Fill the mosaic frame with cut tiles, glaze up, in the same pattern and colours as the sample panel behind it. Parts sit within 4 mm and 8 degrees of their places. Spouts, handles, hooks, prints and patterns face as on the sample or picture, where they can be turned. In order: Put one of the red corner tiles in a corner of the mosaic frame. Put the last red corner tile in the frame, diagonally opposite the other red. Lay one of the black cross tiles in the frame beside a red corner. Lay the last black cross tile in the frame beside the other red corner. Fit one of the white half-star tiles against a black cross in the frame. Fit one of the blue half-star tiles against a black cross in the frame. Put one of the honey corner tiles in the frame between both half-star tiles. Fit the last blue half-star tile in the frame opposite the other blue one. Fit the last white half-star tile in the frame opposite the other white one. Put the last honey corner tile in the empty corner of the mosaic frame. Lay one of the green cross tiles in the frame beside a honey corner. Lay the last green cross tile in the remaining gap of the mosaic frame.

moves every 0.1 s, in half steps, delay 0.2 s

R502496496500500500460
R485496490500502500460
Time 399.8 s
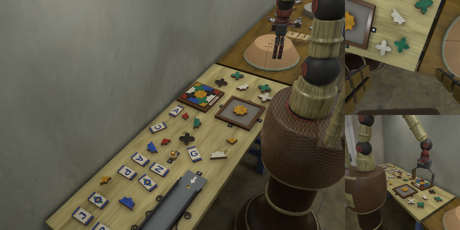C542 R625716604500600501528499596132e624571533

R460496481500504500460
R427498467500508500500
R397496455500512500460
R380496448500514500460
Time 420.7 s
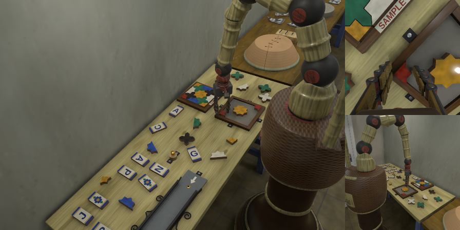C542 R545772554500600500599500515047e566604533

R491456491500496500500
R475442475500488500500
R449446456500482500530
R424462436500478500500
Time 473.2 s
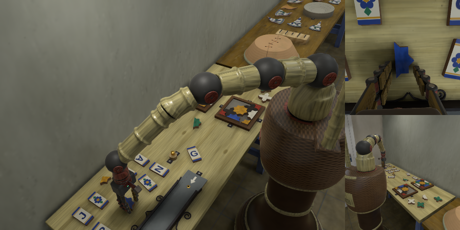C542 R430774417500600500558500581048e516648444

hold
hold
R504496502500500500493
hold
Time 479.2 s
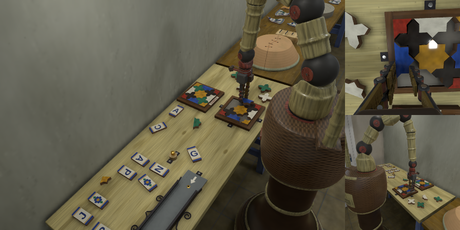C542 R576768574500600500441500420028e587597552

R504512497
R504506497
R503502499
R501500498
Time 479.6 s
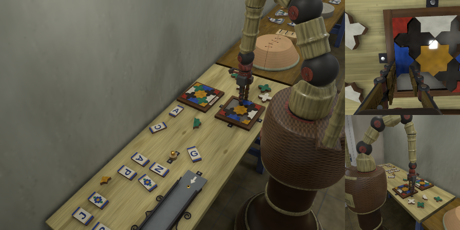C542 R576772574500600500441500420028e586600554

hold
hold
R501500498500500500510
R501500498500500500508
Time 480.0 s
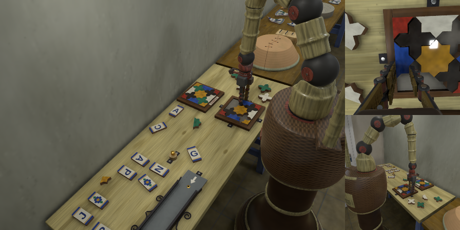C542 R576772574500600500440500420028e586601554

hold
hold
hold
hold
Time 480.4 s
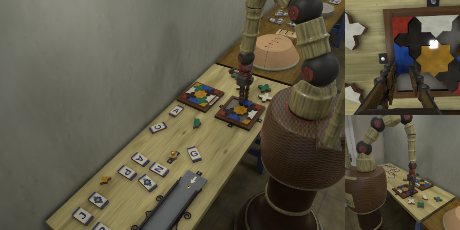C542 R576772574500600500440500420029e586601554

R502488496500498500500
R502472496500496500500
R505456512500484500500
R514446537499462502500
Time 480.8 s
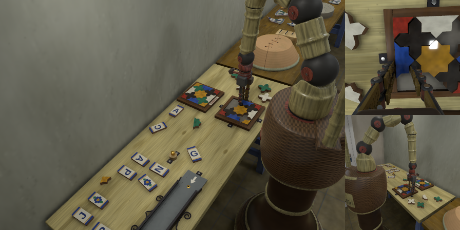C542 R576771574500600500441500419036e586601554

R523452571499440502511
R530470603500426500500
R537490620498418499500
R538498628500416500500
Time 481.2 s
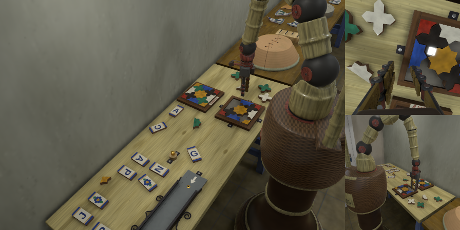C542 R580762585500600500470500405036e592594552

R535508612502424501500
R528520583502436501500
R518526551503454499500
R510522524503472499500
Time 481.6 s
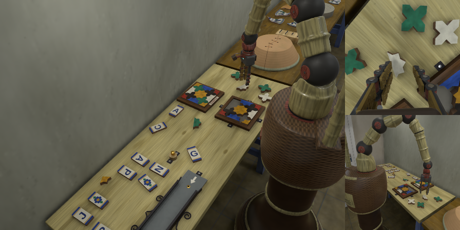C542 R587763611499600499527499404047e600601562

R504512505503486499500
hold
hold
hold
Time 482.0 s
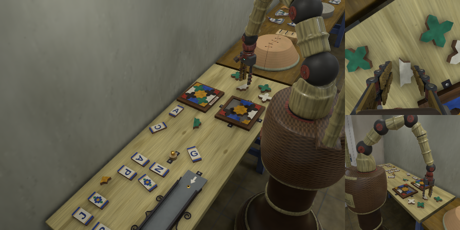C542 R589768616500600500545500411047e601607567

hold
R505510496
R507520492
R507526492
R505522496
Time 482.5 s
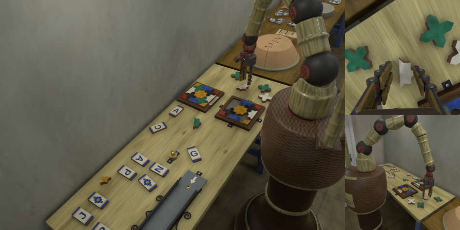C542 R589768616500600500544500410047e601608567

R505516496
R502506496500500500477
hold
hold
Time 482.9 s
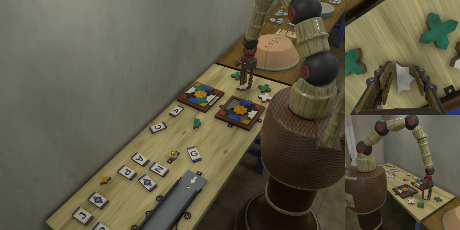C542 R590774615500600500544500410047e601612569

hold
hold
hold
hold
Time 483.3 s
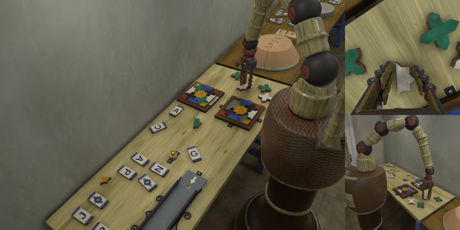C542 R590774615500600500544500410042e601612569

hold
hold
R501498498500500500493
R501494498500500500504
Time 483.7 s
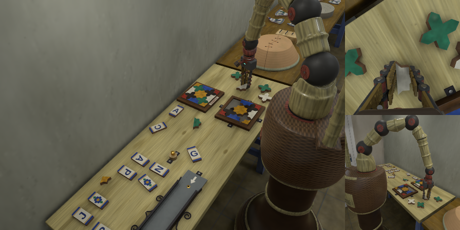C542 R590774615500600500544500410028e601612569

R502482496
R500466496
R492444485502492501500
R480430466500484500500
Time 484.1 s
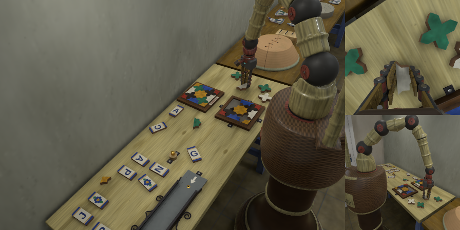C542 R590772615500600500544500410028e601611569

R458436436500478500500
R439456407498474499500
R429480393498470499500
R427492392497470501500
